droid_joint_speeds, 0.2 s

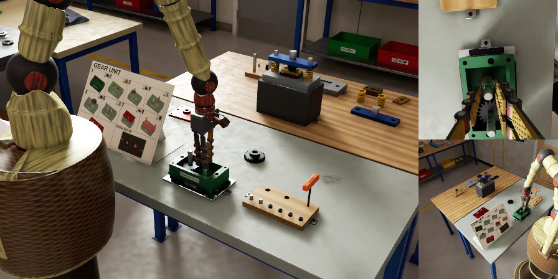R joints 24 21 45 93 0 20 -117, 481 -202 99, 1 -1 -100, -100 -5 -1, 26. Torso joints 418. Base. Camera -575 -1124 981, 66 56 -50, 65 -76 0

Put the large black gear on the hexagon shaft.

[-0.01, -0.18, -0.08, 0.09, 0.00, 0.16, 0.00, 0.80, 0.000, 0.000, 0.000, 0.00]
